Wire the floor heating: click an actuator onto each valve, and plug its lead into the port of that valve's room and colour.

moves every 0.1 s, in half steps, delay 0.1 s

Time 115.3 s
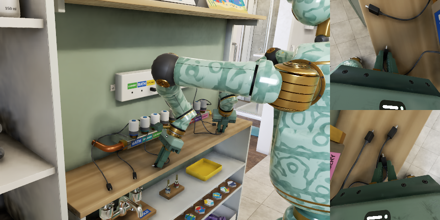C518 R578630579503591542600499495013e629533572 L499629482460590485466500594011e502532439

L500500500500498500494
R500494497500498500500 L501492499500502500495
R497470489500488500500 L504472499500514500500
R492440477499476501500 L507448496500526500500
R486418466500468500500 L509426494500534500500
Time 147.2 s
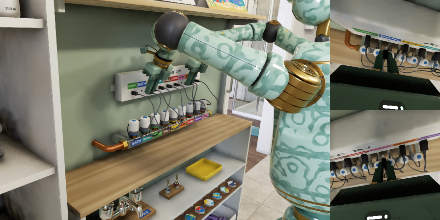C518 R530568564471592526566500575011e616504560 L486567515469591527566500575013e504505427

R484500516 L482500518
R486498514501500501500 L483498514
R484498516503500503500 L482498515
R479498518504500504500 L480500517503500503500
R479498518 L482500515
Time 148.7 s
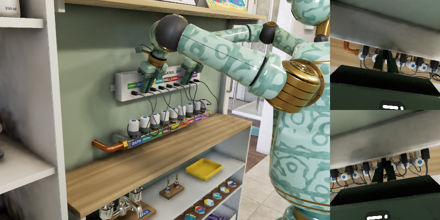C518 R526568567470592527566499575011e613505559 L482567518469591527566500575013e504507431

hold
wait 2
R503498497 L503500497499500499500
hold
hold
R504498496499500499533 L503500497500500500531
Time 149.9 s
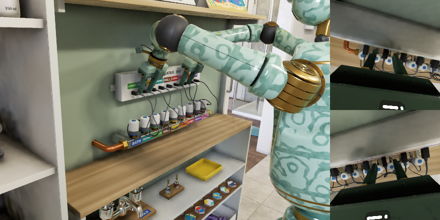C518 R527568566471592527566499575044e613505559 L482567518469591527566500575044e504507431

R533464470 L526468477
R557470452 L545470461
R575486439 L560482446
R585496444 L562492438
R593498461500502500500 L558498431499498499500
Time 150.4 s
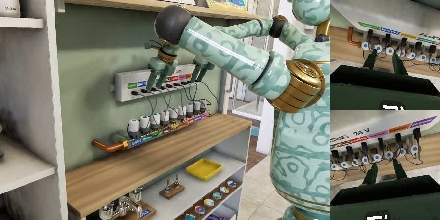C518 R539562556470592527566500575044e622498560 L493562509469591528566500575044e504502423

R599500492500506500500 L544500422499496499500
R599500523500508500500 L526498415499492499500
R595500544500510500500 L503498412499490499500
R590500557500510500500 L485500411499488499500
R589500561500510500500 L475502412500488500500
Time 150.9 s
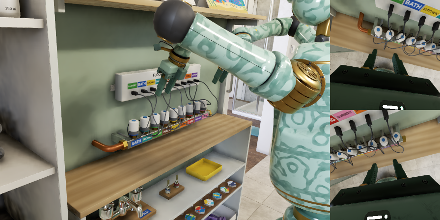C518 R565562559471591529571500571044e644496567 L499562487467591526562500579044e503500405

R586500558501510499500 L473500419500490500500
R571500548501510499500 L478500435499490501500
R552500536501508499500 L483500452
R528500520 L490500476499496499500
R510500507
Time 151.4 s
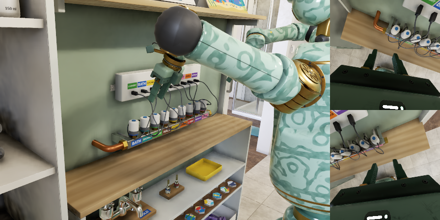C518 R583562571472591531576500566044e666502569 L494562470465591523556500583044e505505386

L499500499
hold
hold
hold
R500500503
hold
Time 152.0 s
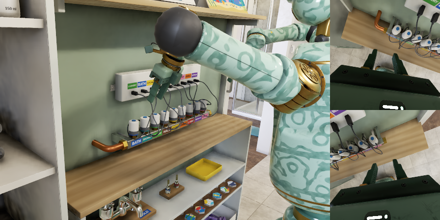C518 R583562571473591532576500565044e667502569 L493562470466591523555500584044e505505386

hold
hold
hold
hold
hold
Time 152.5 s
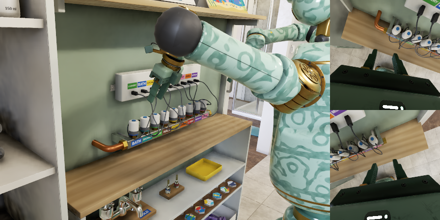C518 R583563571473591532576500565044e667502569 L493562470466591523555500584044e505505386

hold
hold
hold
hold
hold
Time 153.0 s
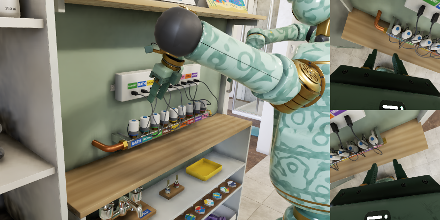C518 R583563571473591532576500565044e667502569 L493562470466591523555500584044e505505386

done
